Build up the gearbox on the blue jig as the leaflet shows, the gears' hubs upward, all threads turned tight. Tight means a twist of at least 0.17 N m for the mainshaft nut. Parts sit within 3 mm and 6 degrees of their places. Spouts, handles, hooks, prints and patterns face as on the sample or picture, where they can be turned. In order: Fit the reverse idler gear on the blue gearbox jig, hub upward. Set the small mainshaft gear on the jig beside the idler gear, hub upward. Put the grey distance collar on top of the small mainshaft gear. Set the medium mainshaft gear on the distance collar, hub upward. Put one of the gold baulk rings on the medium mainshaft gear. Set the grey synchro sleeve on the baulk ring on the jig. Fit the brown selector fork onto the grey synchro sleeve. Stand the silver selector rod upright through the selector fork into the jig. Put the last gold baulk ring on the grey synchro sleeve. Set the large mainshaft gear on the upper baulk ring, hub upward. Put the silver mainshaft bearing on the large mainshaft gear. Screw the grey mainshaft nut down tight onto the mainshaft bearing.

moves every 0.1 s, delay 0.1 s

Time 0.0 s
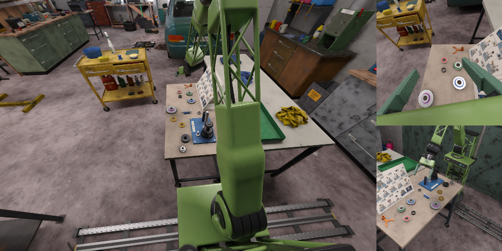C550 R487624487472561574592496539104e521498366

hold
B500502499
B500506497
B500511494
B500517492
B500523489
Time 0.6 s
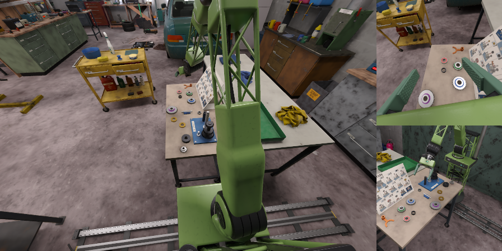C550 R487624487472561574592496539104e521498366

B500529486
B500535483
B499540481
B498544478
B497549476
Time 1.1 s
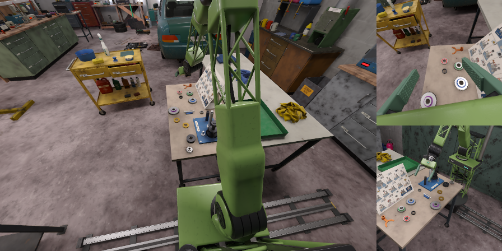C550 R487623487472561574592496539104e521498366

B496553474
B495557472
B494561471
B492564469
B489566468
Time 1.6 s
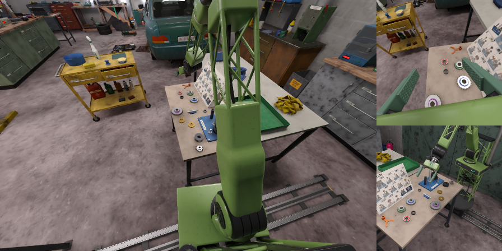C550 R487624487472561574592496539104e523498366

B487568467
B486569466
B484570466
B482571466
B480571465
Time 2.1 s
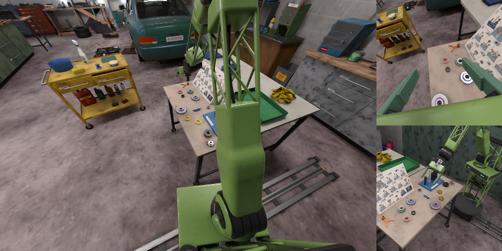C550 R487623487472561574592496539104e521498366

B478569465
B476567466
B475565467
B475563468
B475560469
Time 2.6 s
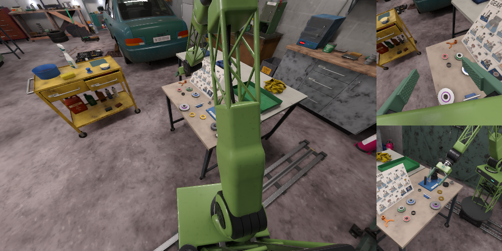C550 R487624487472561574592496539104e523498367

B474556470
B474552471
B475549473
B475545476
B477540478
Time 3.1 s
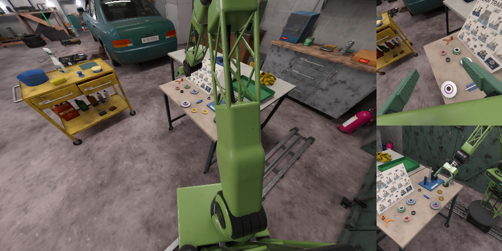C550 R487624487472561574592496539104e521498366

B479535480
B481530482
B484526485
B486521487
B489516490
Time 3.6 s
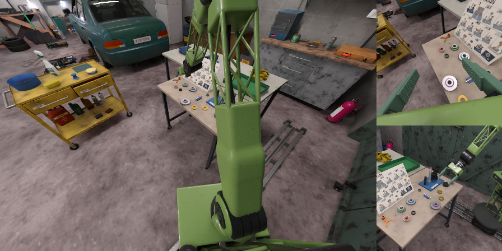C550 R487624487472561574592496539104e521498366

B492512493
B495507496
hold
hold
hold
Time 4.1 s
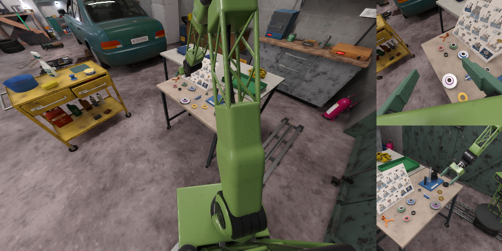C550 R487624487472561574592496539104e521498366

hold
hold
R502502499499502502460
R505504497498504504460
R508505495497506505460
R510507493496508507460
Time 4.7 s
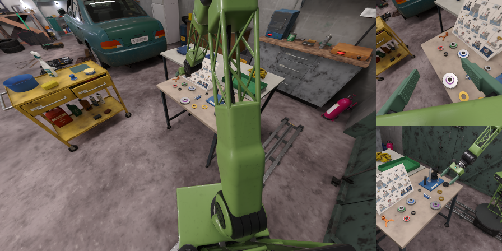C550 R488624486472562574593499536096e521498366

R514510490494511511460
R518513488492514514467
R521515485491517516500
R523517483490520518500
R525519483490522519500
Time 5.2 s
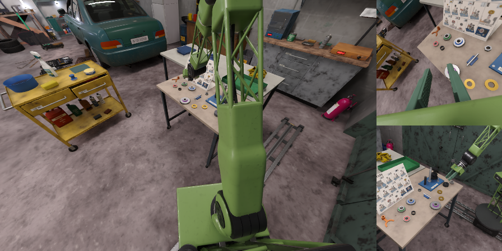C550 R496630480475565572597523513036e524497366

R526519483490522519500
R525519482490522518500
R526518482491523518500
R525518482491524518500
R525519482492524518500
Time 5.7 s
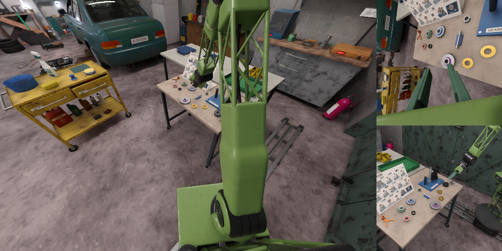C550 R511641470482570569575555463036e531498368

R526518483492523518500
R526518483492523518500
R525518483493524518500
R525519482493525517500
R525518482493525517500
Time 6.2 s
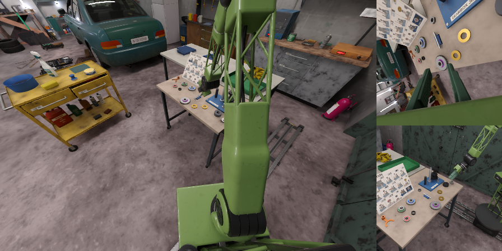C550 R525651460487574566529566431036e537499371

R525517482494525517500
R526518483494525516500
R525519483494526516500
R525518483495526516500
R525518482496526516500
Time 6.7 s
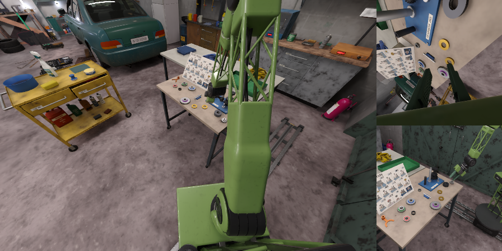C550 R539661451494579561472558423036e544502374

R525518482496526516500
R525518483496526515500
R525518483496527515500
R526518482496527515500
R525517482497527514500
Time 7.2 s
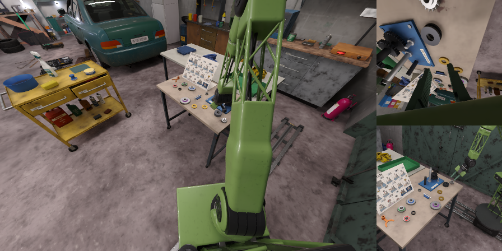C550 R552671441500582557424537446036e552507379

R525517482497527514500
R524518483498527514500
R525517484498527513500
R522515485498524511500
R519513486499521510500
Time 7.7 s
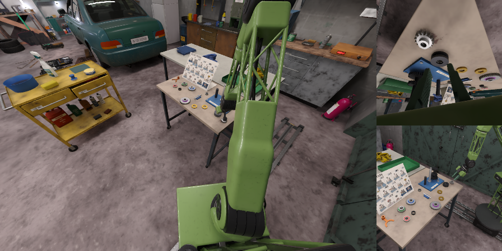C550 R566680432506585552401512491036e561512384

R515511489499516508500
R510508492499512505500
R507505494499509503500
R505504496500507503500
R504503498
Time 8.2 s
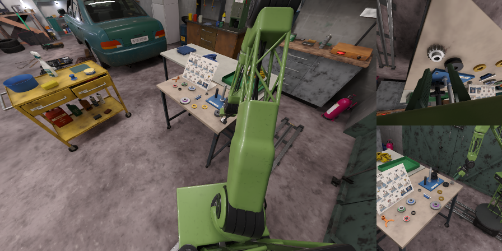C550 R572684427509586550401502515036e565515386

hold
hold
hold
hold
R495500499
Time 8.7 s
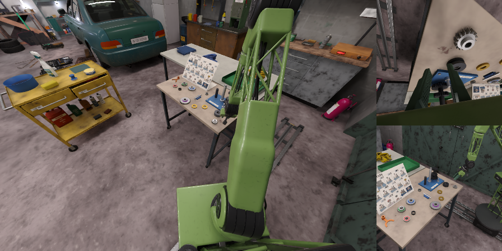C550 R573685427509586550402500518036e566515386

R489500498500498500500
R479499497500496500500
R472499496500495500500
R468500495500495500500
R469500495499495500500
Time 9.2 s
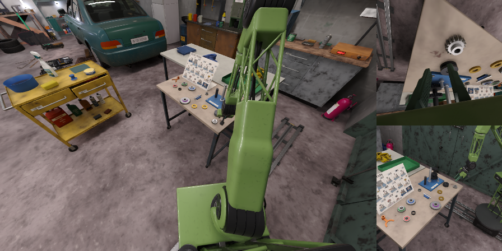C550 R565685426506586550401500513036e560515387

R477500496499496500500
R486500498500497500500
R494500499
hold
R500500500
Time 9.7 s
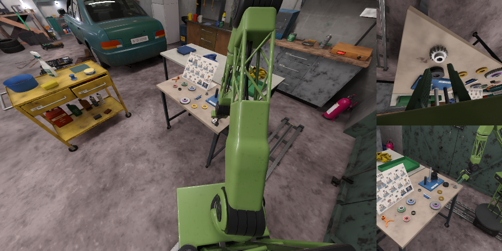C550 R554685424504587550400500507036e551514387

hold
hold
hold
R500504502
R499509503
R499515506
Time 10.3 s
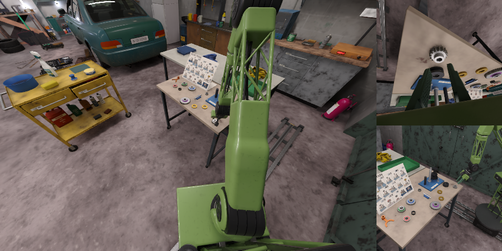C550 R554685424503587550400500507036e552515388

R499519507
R500519508
R500516507
R500510506
R500507504
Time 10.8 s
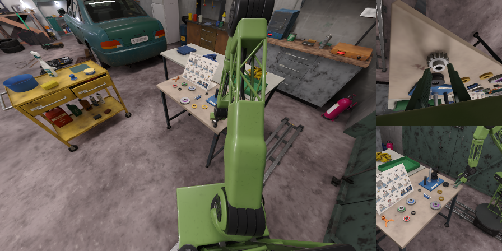C550 R554695428503587550400500507036e552525397

R500503502
hold
R500500500500499500479
hold
hold
